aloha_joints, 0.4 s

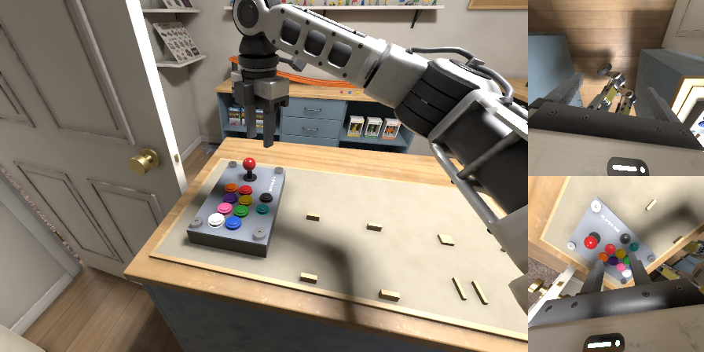R joints 98 28 -77 72 91 -109 114, 525 -163 209, 0 -1 -100, -93 -37 0, 44. L joints 117 95 -86 133 -70 114 -92, 250 359 194, 0 0 -100, 71 -70 0, 110. Torso joints 389. Base. Camera 122 -29 417, 76 -27 -59, -34 -94 0
[2.034, 1.660, -1.495, 2.322, -1.217, 1.981, -1.613, 1.00, 1.712, 0.484, -1.337, 1.262, 1.594, -1.895, 1.987, 0.40, 0.389, 0.000, 0.000, 0.000]

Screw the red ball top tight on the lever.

[2.033, 1.660, -1.495, 2.322, -1.217, 1.981, -1.613, 1.00, 1.745, 0.495, -1.391, 1.270, 1.640, -1.869, 1.990, 0.40, 0.389, 0.000, 0.000, 0.000]
